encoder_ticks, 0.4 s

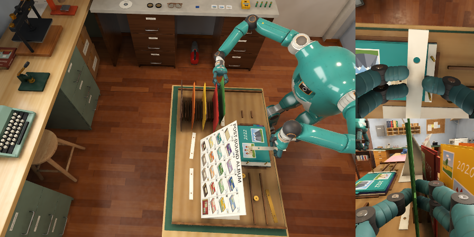R joints 99 83 -90 89 -147 -45 -37, 627 -184 926, 39 92 -1, 92 -39 0, 0, tips 0 -9 144, 12 7 146, -12 7 146. L joints 135 76 -92 85 -69 97 104, 555 291 957, -7 2 -100, 39 92 0, 14, tips 0 17 129, 12 -14 131, -12 -14 131. Torso joints 347. Base. Camera 1150 496 2002, -16 -45 -88, -94 34 0
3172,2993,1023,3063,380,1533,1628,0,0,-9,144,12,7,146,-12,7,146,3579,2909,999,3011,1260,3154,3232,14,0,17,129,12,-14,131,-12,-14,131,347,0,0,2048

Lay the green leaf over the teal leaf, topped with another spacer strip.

3239,3068,1030,3175,373,1599,1726,0,0,15,130,12,-12,136,-12,-12,136,3579,2910,999,3012,1260,3154,3233,0,0,13,127,12,-12,129,-12,-12,129,347,0,0,2048
